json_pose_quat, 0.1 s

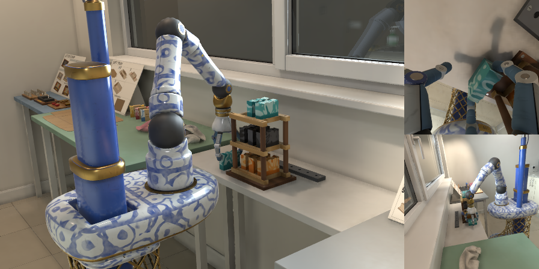R 427 210 53, 1 0 -100, -1 -100 0, 87, tips 0 -50 146, 46 25 146, -46 25 147. Base. Camera -615 -1195 627, 53 80 -27, 82 -57 -5
{"arm": {"position": [0.427, 0.210, 0.053], "rotation": [0.001, 1.000, -0.007, 0.004], "gripper": 0.087, "thumb": [0.000, -0.050, 0.146], "index": [0.046, 0.025, 0.146], "middle": [-0.046, 0.025, 0.147]}, "base": [0.000, 0.000, 0.000]}

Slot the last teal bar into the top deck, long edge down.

{"arm": {"position": [0.427, 0.210, 0.054], "gripper": 0.073, "index": [0.043, 0.027, 0.146], "middle": [-0.042, 0.027, 0.147]}}
